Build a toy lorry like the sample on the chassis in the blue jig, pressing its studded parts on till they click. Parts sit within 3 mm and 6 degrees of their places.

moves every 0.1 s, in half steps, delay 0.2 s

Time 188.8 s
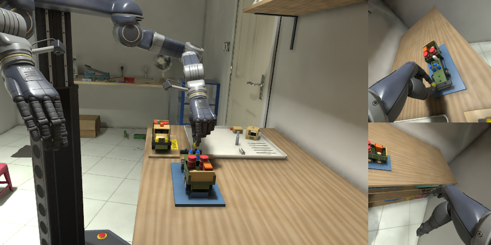C515 R432546381500600501579500439096t515488623i521606624m504606625r487607622l472604602e355548405 L514573460500600500472500596000t515463624i516441625m507455563r490457555l478458551e509507562

L500516502494500496500
L498516502
L498510502
hold
hold
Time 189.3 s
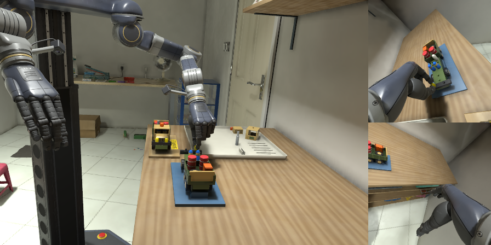C515 R432546381500600501579500439096t515488623i521606624m504606625r487607622l472604602e355548405 L515576460502600496472505596000t515463624i516442625m507455563r490457555l478458551e507511564

L498506500t502484494i503515494
L498512500t502483494i503516494
L498514500t503482493
L498516500500500500500
hold
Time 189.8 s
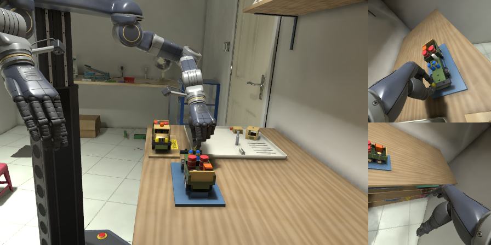C515 R432546381500600501579500439096t515488623i521606624m504606625r487607622l472604602e355548405 L515577460503600495472505596000t515464624i516442625m507455563r490457555l478458551e506512564

hold
L498506500
L498500500
L498498500
L496498502
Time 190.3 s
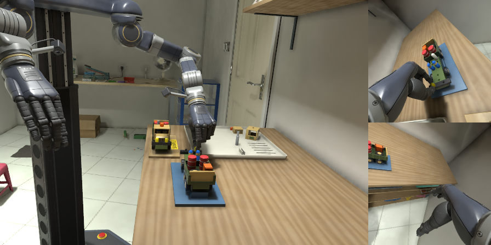C515 R432546381500600501579500439096t515488623i521606624m504606625r487607622l472604602e355548405 L515578460503600495472505596000t515463624i516442625m507455563r490457555l478458551e506512564

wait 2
L498500500t503486496i502512496
L498498500t501495499i500504499
Lt500501500i500499500
L496496500t500502500i500498500
L496476500t500503500i500497500
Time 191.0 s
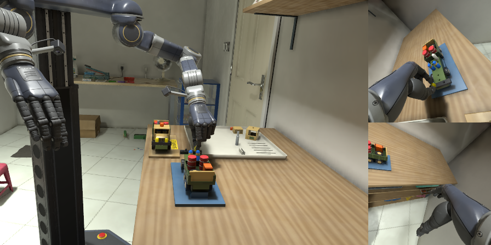C515 R432546381500600501579500439096t515488623i521606624m504606625r487607622l472604602e355548405 L515577460503600495472505596000t515464624i517441625m507455563r490457555l478458551e506512564

L500452506500502500500t500503500i500497500
L507440528500508500500t500504500i499498500m500501503r500502502l500501502
L513442555500516500500i499498500m500501506r500501504l500501503
L522470581502524500500t500503500m500501507r500502507l501503504
L527502598502528502500i499499500m500500504l501501505
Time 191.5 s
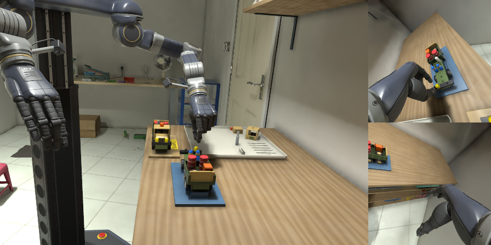C515 R432546381500600501579501439096t515488623i521606624m504606625r487607622l472604602e355548405 L515569462502600496474505597006t515468624i516438625m507455563r490457556l478459551e507505567

L527520606502532502500m500500502r500501503
L522524609502536500500m500500502r500500502l500500503
L514524613502536500500r500500502
L508524615502536500500m499500502r500500502l500500502e444526537
L502524616502538500500m499500502r500500502e452514530
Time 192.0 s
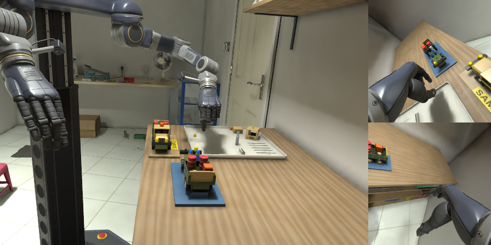C515 R432546381500600501579500439096t515488623i521606624m504606625r487607622l472604602e355548405 L522568488501600497501503600009t514471624i515436625m507456570r490459563l479460557e493502585

L496526616504540500500m500500502e461510522
L490526616504540500500m500500502e465508518
L484528613504538500500e469502516
L480534605504536500500e477496513
L479538593504534500500
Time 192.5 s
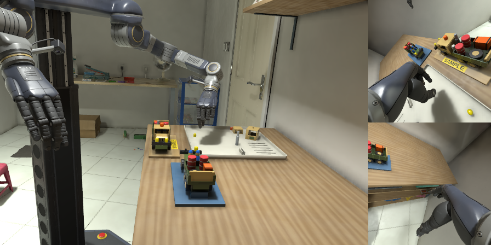C515 R432546381500600501579500439096t515488623i521606624m504606625r487607622l472604602e355548405 L522575520500600498535502594009t514471624i515436625m506457573r490459565l478461559e478507593

L485540563504524500500
L492540530
L497526510502504500500
L498510502
hold
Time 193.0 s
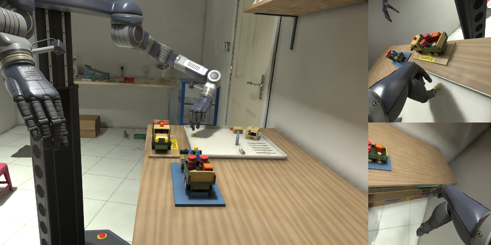C515 R432546381500600501579500439096t515488623i521606624m504606625r487607622l472604602e355548405 L518585540500600499556501583009t514471624i515436625m506457574r490459565l478461559e474509595

hold
hold
hold
L498510500
L498520500
L498522498500500498500
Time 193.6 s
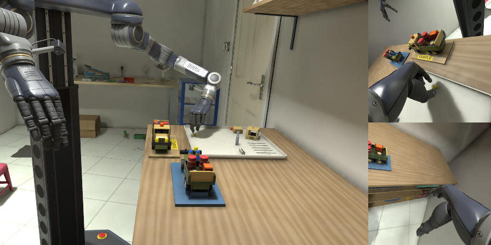C515 R432546381500600501579500439096t515488623i521606624m504606625r487607622l472604602e355548405 L518587540500600500557500582009t514471624i515436625m506457574r490459565l478461559e474510594

L500518498e504504496
L500510500
L498502502
hold
hold
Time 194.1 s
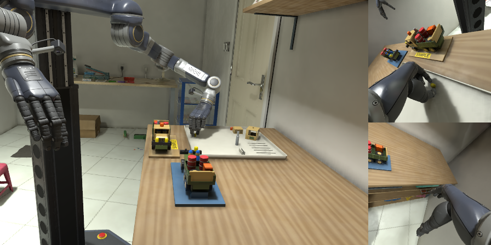C515 R432546381500600501579501439096t515488623i521606624m504606625r487607622l472604602e355548405 L519592540500600500557500582009t514471624i515436625m506457574r490459565l478461559e475512593

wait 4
L496498500
hold
L498500500
hold
Lt501495500i501505500
hold
Lt500495500
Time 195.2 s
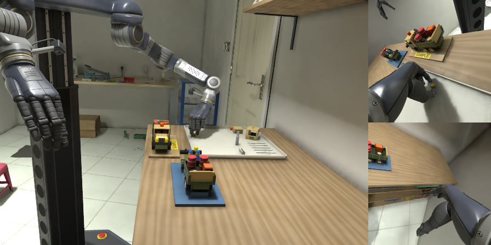C515 R432546381500600501579500439096t515488623i521606624m504606625r487607622l472604602e355548405 L518592540501600500557500582009t514471624i515436625m506457574r490459565l478461559e475512593

Lt500495500i500505500
Lt500495500
Lt500497499i500503499
Lt501492497i501507497m500500498r500500499l501500499
Lt501487495i502512495m500500497r500500497l501500497
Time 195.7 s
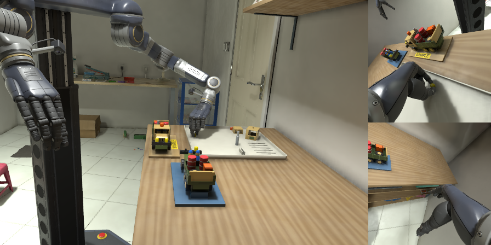C515 R432546381500600501579500439096t515488623i521606624m504606625r487607622l472604602e355548405 L518592540501600500557500582001t515466625i516441626m506457574r490459565l478461559e475512593

L498486500i502512495
L498464500t501487496i502513496m500500497r500500497
L499444484m500500497r500500497l501500498
L502432454m500500497l501499498e518468501
L506438424m500500497r500500497l500500498e539474488
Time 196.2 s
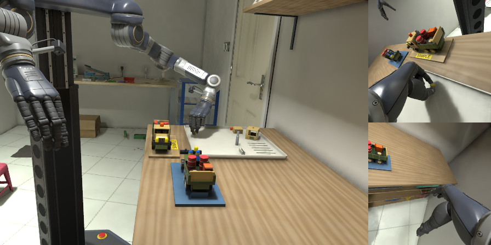C515 R432546381500600501579501439096t515488623i521606624m504606625r487607622l472604602e355548405 L518588540501600500557500582000t515464624i516442625m506456571r490459562l479460557e474510594

L509460398i502512495m500500497l500500498e555488473
L506476386m500500497r500499497l500500498e562502461
L498478384e560504457
L490480385500498500500m500500497r500499498l500499498e561500453
L484480385e561498447
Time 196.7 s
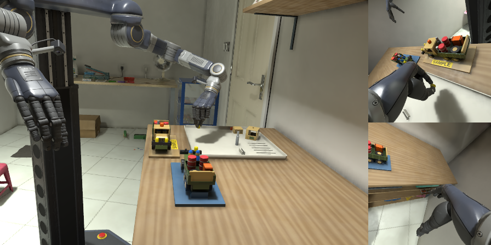C515 R432546381500600501579501439096t515488623i521606624m504606625r487607622l472604602e355548405 L520575518500600500557500582000t515465624i516443625m506456566r490459559l479460553e485506589

L478480387m500499498r499499499e559498441
L474480386e555498437
L468480388e551496435
L460482392e550494427
L455490398e544498424
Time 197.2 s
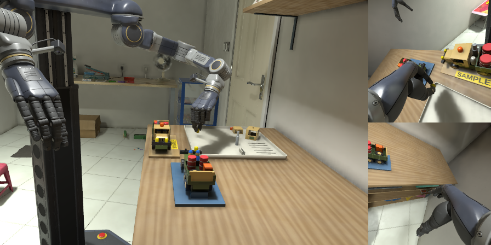C515 R432546381500600501579500439096t515488623i521606624m504606625r487607622l472604602e355548405 L516570487500600501556499583000t515465624i516443625m506455563r490458557l478459551e502505574

L459500408e536504426
L469516432e523510441
L482530465e508520468
L493528490e501516488
L498514502
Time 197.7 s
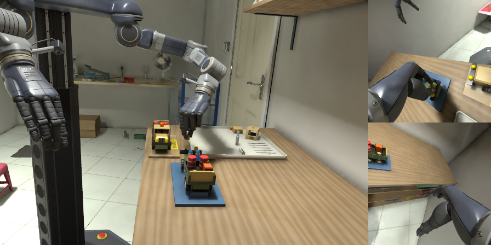C515 R432546381500600501579501439096t515488623i521606624m504606625r487607622l472604602e355548405 L507569460500600501556499583001t515465624i516443625m506455563r490458557l478459551e513505555

hold
hold
Lt502486495r500499499l500499499
L500504500498500500500
L500512500494500500500
